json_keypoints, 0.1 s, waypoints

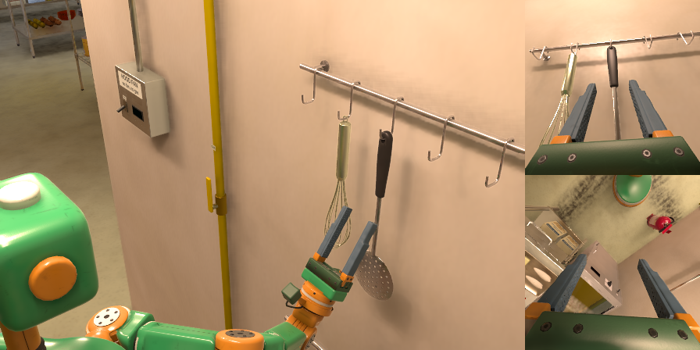R 337 -182 1354, 0 0 -100, 0 100 0, 80. L 454 386 1407, 41 39 83, 69 -72 -1, 50. Camera 420 -454 1954, -13 87 -48, 99 14 -2
{"right": {"points": [336.8, -182.1, 1474.4, 336.5, -232.1, 1354.4, 336.8, -132.1, 1354.4]}, "left": {"points": [405.4, 339.6, 1307.8, 478.7, 360.6, 1407.0, 429.9, 411.1, 1407.4]}}

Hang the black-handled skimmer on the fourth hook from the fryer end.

{"right": {"points": [336.6, -182.8, 1474.3, 336.5, -232.7, 1354.2, 336.8, -132.7, 1354.3]}, "left": {"points": [386.0, 319.8, 1301.9, 458.4, 340.8, 1401.6, 409.5, 391.3, 1401.7]}}
